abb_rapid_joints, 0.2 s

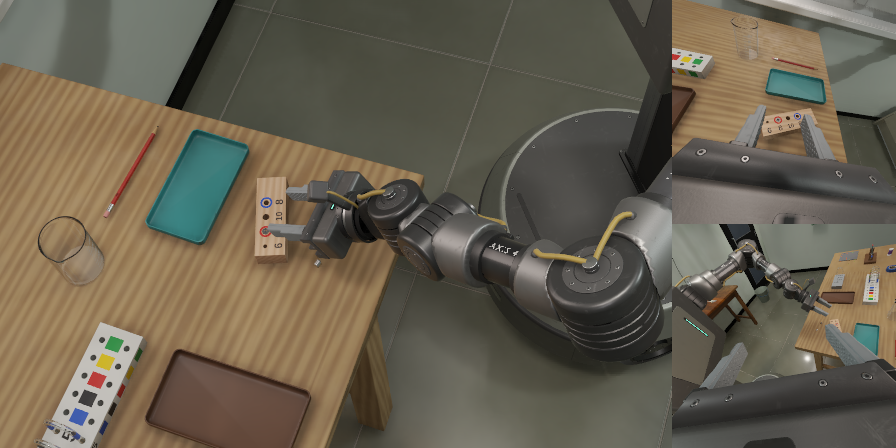R joints 81 58 -35 119 -63 37 -82, 441 -188 416, 7 91 -40, 99 -11 -8, 110. L joints 97 41 -123 106 -4 -21 -80, 653 144 126, 66 -55 -52, -65 -76 -1, 50. Torso joints 679. Camera 657 813 1378, -4 -45 -89, -95 29 -10
T_ROB_R: MoveAbsJ [80.8,57.6,-34.7,118.9,-63.2,36.8,-82.2], vmax, fine, tool0;
T_ROB_R: g_MoveTo 110.0;
T_ROB_L: MoveAbsJ [97.4,40.9,-122.7,106.3,-4.4,-20.9,-80.0], vmax, fine, tool0;
T_ROB_L: g_MoveTo 49.7;
Set_torso [679.1];

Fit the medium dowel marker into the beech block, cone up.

T_ROB_R: MoveAbsJ [80.9,57.5,-34.8,118.9,-63.2,36.7,-82.2], vmax, fine, tool0;
T_ROB_L: MoveAbsJ [100.2,40.5,-122.8,106.8,-9.5,-19.7,-76.6], vmax, fine, tool0;
